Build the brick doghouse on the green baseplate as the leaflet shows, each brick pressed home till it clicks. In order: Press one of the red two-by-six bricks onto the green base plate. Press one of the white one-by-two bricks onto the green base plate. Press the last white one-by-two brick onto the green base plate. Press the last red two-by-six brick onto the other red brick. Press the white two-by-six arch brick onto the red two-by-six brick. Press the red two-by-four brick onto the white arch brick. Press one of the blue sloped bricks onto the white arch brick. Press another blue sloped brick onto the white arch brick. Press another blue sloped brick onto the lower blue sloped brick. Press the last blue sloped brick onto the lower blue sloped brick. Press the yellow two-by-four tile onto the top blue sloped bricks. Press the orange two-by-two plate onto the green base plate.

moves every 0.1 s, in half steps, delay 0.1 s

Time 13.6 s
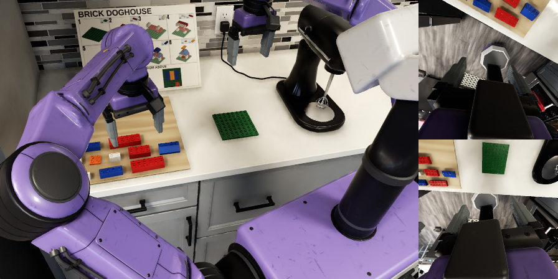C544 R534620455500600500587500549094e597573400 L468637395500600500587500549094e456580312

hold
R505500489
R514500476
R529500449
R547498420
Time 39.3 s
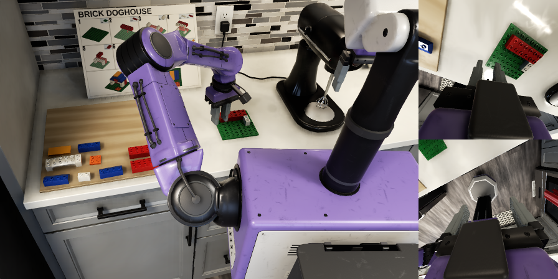C544 R598620426500600500600500503094e661572372 L515683462500600500581500559027e469590400

L365498420497452501500e412480405
L365500420499454502500e417488401
L367500421499454502500e421496396
L369500422500452500500
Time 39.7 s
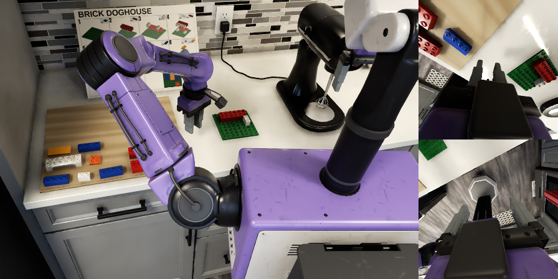C544 R598620426500600500600500503094e661572372 L497682452500600500565500576027e458587389

L372500424498454499500
L391500435498460499500e451508408
L414500448497470501500e465508428
L435502460497476501500e493488450
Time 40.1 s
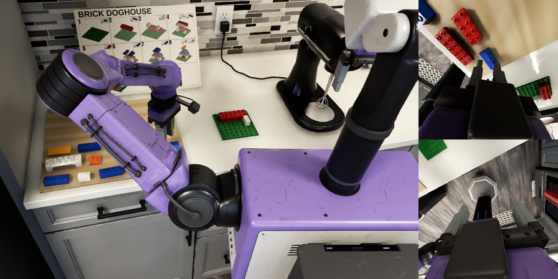C544 R598620426500600500600500503094e661572372 L475682439501600501543499590027e446588369

L447504462496480500500e542442476
L443502462497478501500e607394502
L419498452499472502500e642380514
L391494446503462504500e638400512
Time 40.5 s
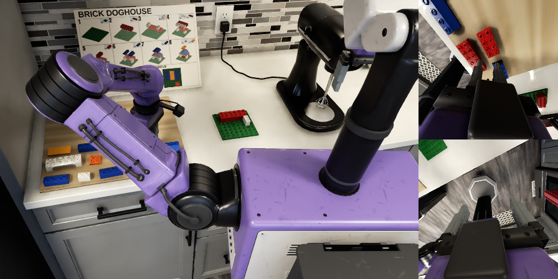C544 R597620426500600500600500503094e661571372 L467683433502600498533501594027e457577367

L371492436503456504500e601436506
L363496430503454504500e561466502
L363502426501454503500e534484507
L369508427499454502500e518496518
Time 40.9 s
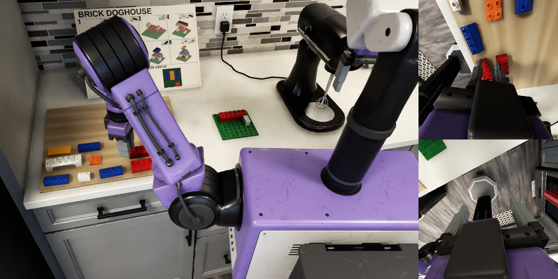C544 R598620426500600500600500503094e661571372 L448683423501600500511500599027e469569367

L383512433499458502500e509504527
L402516445499466502500e502510534
L430522460499474502500e497512534
L453524473499482502500e495512529
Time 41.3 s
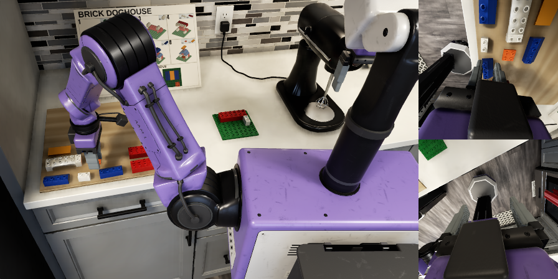C544 R598620426500600500600500503094e661571372 L430685413501600500489500599027e470570371

hold
L488510492
hold
hold
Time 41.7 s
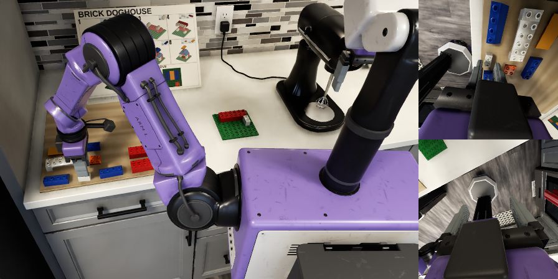C544 R597620426500600500600500503094e661572372 L425687410500600500483500599027e469571374

hold
hold
L500510500500498500500
L500518500
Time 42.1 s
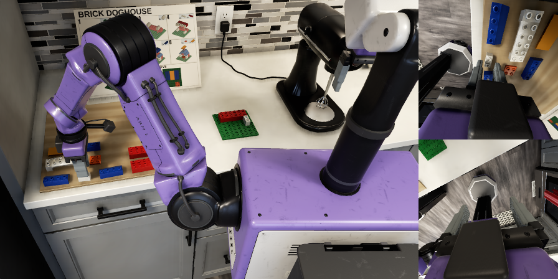C544 R598620426500600500600500503094e661572372 L425687410500600500483500598027e469571374

L502530501
L500534500
L500530500
L500524500
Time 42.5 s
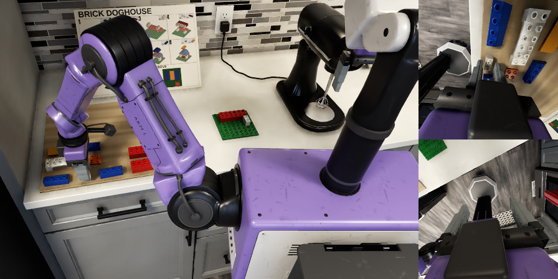C544 R598620426500600500600500503094e661572372 L425692410500600500482500598027e467573376

L500514500
hold
hold
hold
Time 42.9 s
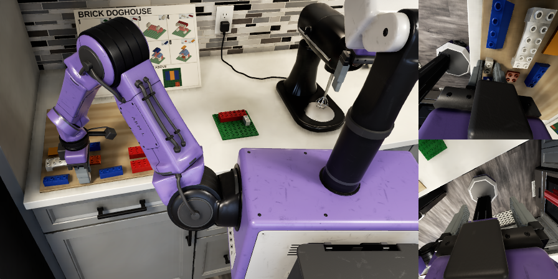C544 R598620426500600500600500503094e661572372 L425694410500600500482500598027e466574377

L500500500500500500474
hold
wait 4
L500498500
L500484500
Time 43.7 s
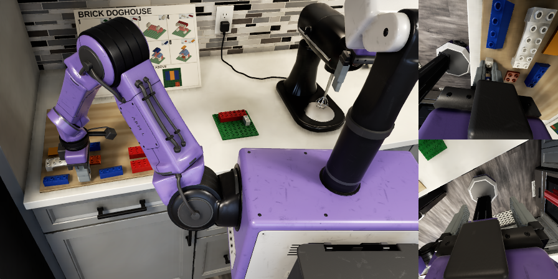C544 R598620426500600500600500503094e661572372 L425694410500600500482500598015e466574377

L504466502500502500500
L521446512500510500500e544472492
L545434526500522500500e570468502
L573442546500534500500e582470514
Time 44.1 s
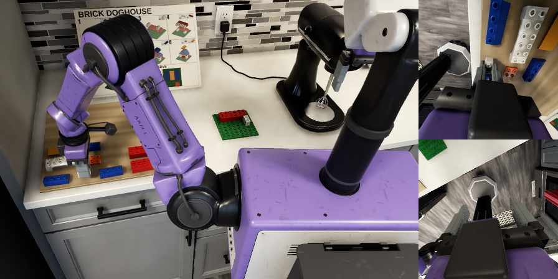C544 R597620426500600500600500503094e661571372 L428687412500600500486500599015e471570376

L598458560500542500500
L612476571498548499500
L620488573499550497500
L621494575501550498500
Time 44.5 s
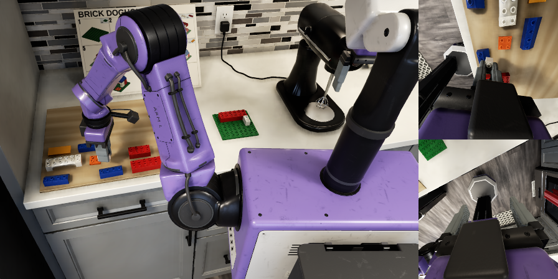C544 R598620426500600500600500503094e661572372 L443682422499600499510501599015e483567378

L622498574501552498500
L624500574501552498500
L624500574501552498500
L623500576501550498500
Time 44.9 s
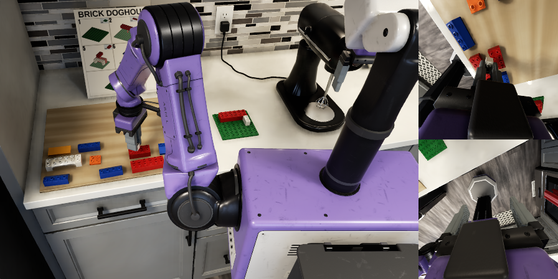C544 R598620426500600500600500503094e661572372 L462682433500600500537501593015e490567382

L623500576501550498500
L623500576501550498500
L623500576501552498500
L623500576501552498500
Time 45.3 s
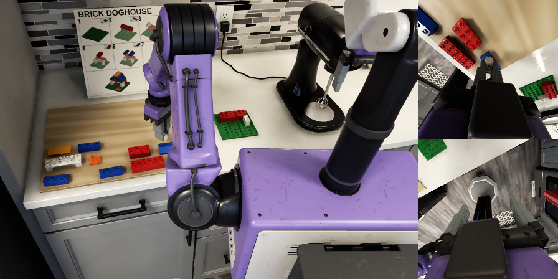C544 R598620426500600500600500503094e661572372 L479682444500600500558501582015e495568385

L623500576501552498500
L623502576501552498500e521528543
L623502576500550500500e522534546
L623504576501550498500e525538550
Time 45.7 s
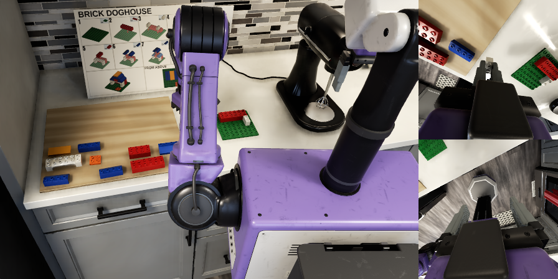C544 R598620426500600500600500503094e661572372 L500682457500600499580501560015e501573393

L621506577501550498500e533544551
L614512572501548498500e535548552
L604518565501544498500
L582524550501536498500
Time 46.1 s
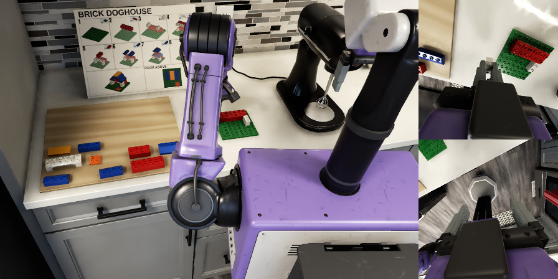C544 R598620426500600500600500503094e661572372 L518683468500600499593501537015e506580401

L558530536503528499500
L534534521
L515534510
L505532504500504500500
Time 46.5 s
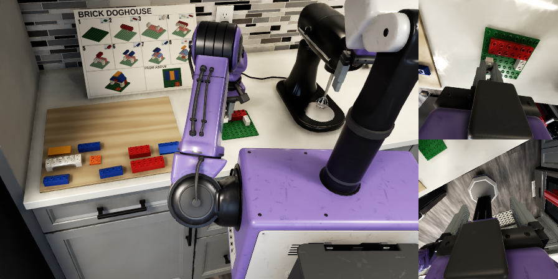C544 R598620426500600500600500503094e661572372 L526688473500600500597500525015e509586406

L502530501
L500524500
L500518500
L500514500
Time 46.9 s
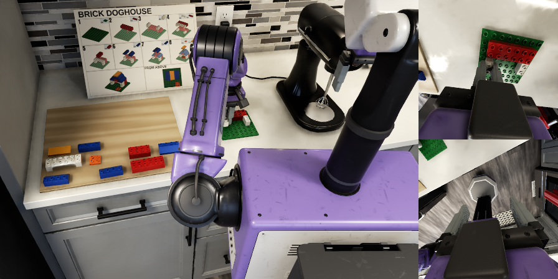C544 R598620426500600500600500503094e661572372 L526692473500600499597500525015e510588408

L500510500
hold
L500504500
hold
hold
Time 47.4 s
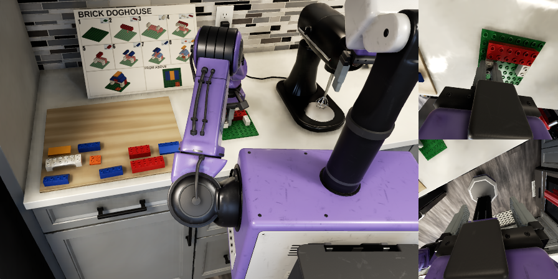C544 R598620426500600500600500503094e661572372 L526693473500600500597500525015e510588408

L498504504
L497504507
L496504509
hold
L498508504
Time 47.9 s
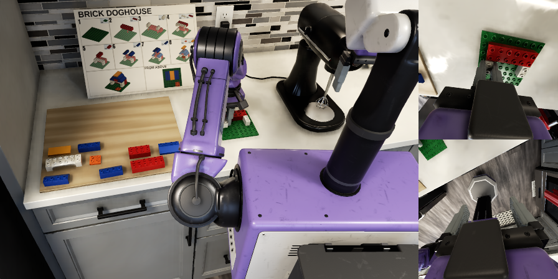C544 R598620426500600500600500503094e661572372 L526694474500600499597500525015e510589409

L501512498
L502516496
L502518496
hold
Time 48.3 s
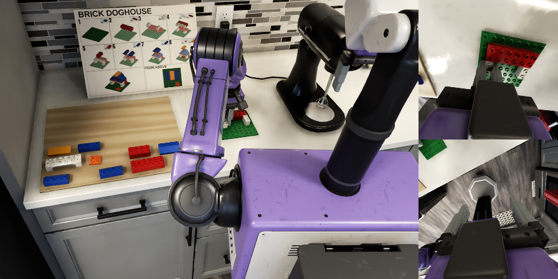C544 R598620426500600500600500503094e661572372 L526694474500600500597500525015e510589409

hold
L502508496
L502502496
hold
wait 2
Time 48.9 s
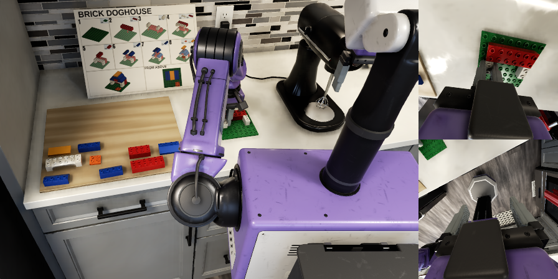C544 R598620426500600500600500503094e661572372 L526694474500600500597500525015e510589409

L501500498498500499540
L499498497500500500540
L498482499500500500540
L495464496500500500539
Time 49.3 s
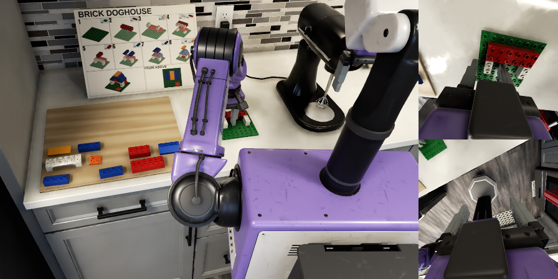C544 R598620426500600500600500503094e661572372 L526694474500600500597500525055e510589408

L475444479
L449436458500498500500
L419446433
L399462414
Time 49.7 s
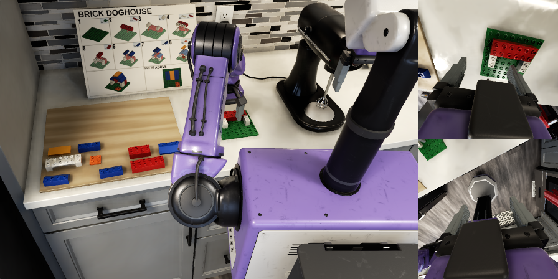C544 R598620426500600500600500503094e661572372 L522687470500600500597500525094e506581402

L388478405498496499500
L383490400
L383494400
L383498398
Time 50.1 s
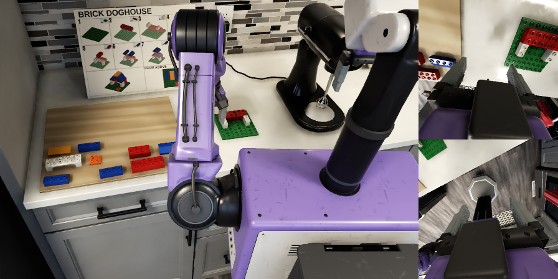C544 R598620426500600500600500503094e661572372 L504683456500600500596500527094e496572391

L383498398500498500500
L383498398500496500500
L383500398
L385504401
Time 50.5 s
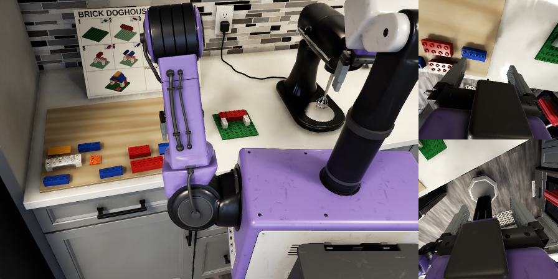C544 R598620426500600500600500503094e661572372 L486682441500600501596499528094e486567380

L398514412497498501500e447492444
L414522424e455498459
L440526445e467504480
L461528466499498502500e479506497
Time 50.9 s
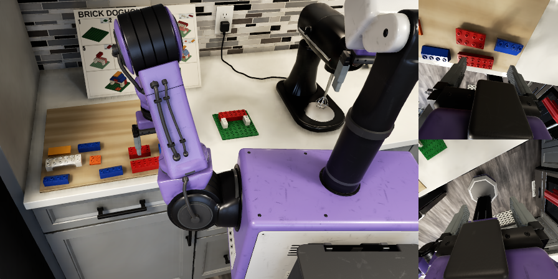C544 R598620426500600500600500503094e661572372 L471684427501600500596499529094e478566372

L480520482
L491512491
hold
hold
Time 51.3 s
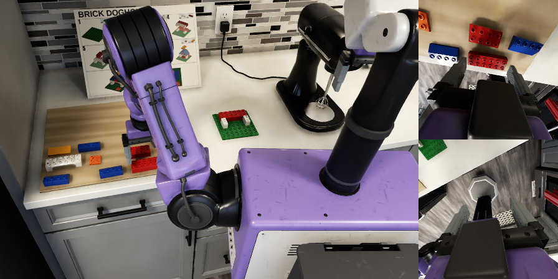C544 R598620426500600500600500503094e661572372 L467687424500600500596500529094e477567372

hold
L498506499
L499512502
L499518502
L500520500
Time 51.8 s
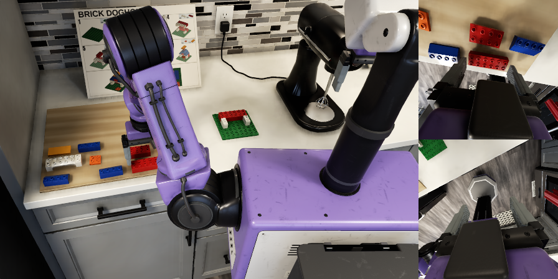C544 R598620426500600500600500503094e661572372 L467688424500600500596500529094e477567374

L500518500
L500514500
hold
hold
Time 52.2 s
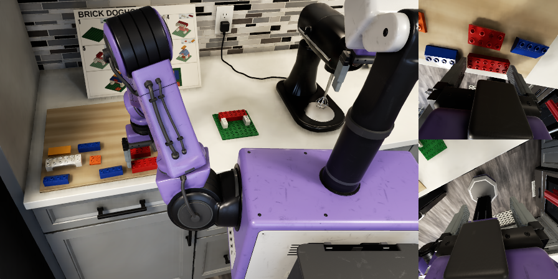C544 R598620426500600500600500503094e661572372 L467691424500600500596500529094e476568376

hold
hold
L500500500500500500460
L500500500500500500460
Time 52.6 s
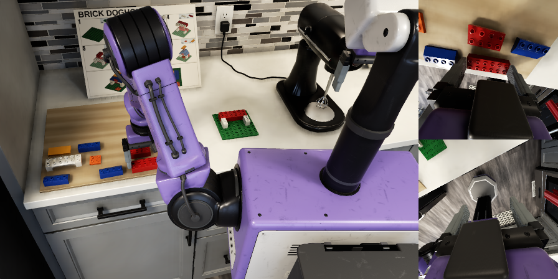C544 R598620426500600500600500503094e661572372 L467691424500600500596500529089e476568376

L500500500500500500490
L500500500500500500490
L501500498500500500490
hold
L500490500
L500474500
L511454510
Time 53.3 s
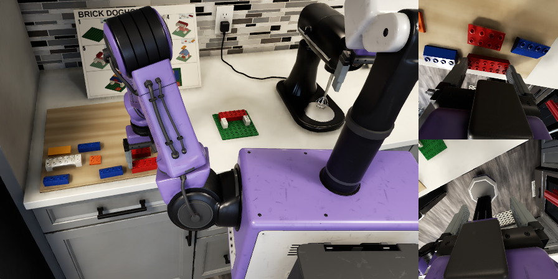C544 R598620426500600500600500503094e661572372 L467691424500600500596500529089e477568375

L528436524
L555434548
L579446571500502500500
L597466588
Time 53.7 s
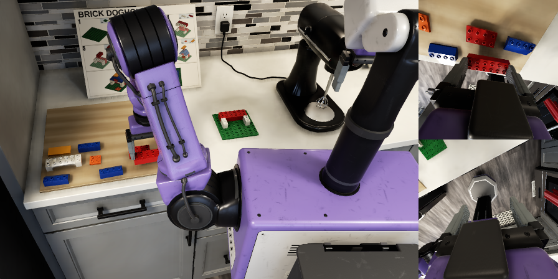C544 R597620426500600500600500503094e661572372 L470683427500600500596500529089e480566372

L607482597
L611492602499502497500
L614498601501502498500
L614500601501504498500
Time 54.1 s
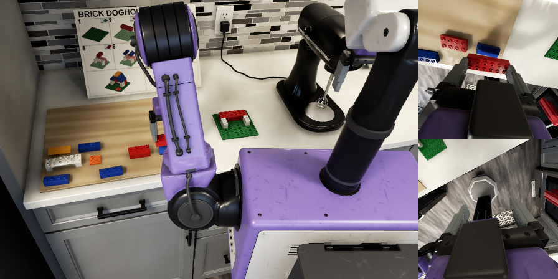C544 R598620426500600500600500503094e661572372 L488678443499600499596501528089e490568383

L616500601
L615500603
L615500603501502498500
L615502603
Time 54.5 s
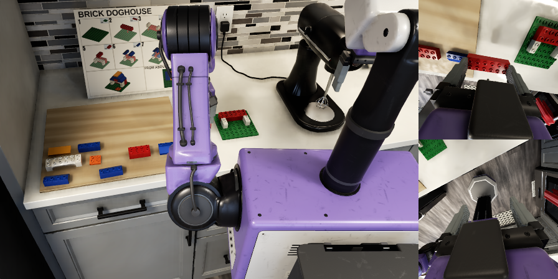C544 R598620426500600500600500503094e661572372 L505678459499600499596501527089e500574394

L614504601501502498500
L610508599
L603514591503504499500
L587522579
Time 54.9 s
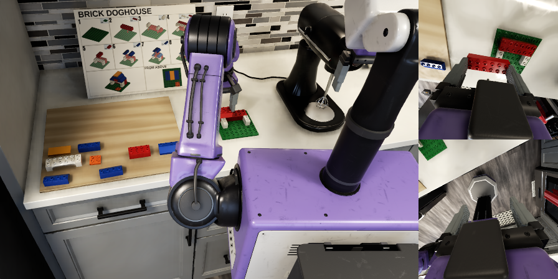C544 R598620426500600500600500503094e661572372 L523679475500600499596500526089e509584405

L565530560
L542534538
L521530521
L508524511
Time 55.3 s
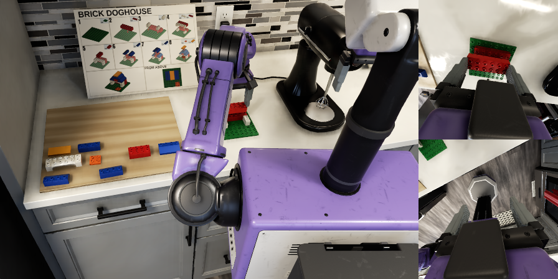C544 R598620426500600500600500503094e661572372 L533682483500600499597500525089e513592410

L500518504
L499514502
hold
hold
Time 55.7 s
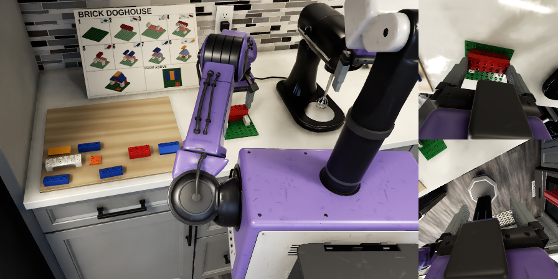C544 R598620426500600500600500503094e661572372 L534686485500600500597500525089e514594411

L500504500
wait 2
L498504504
L497504505
hold
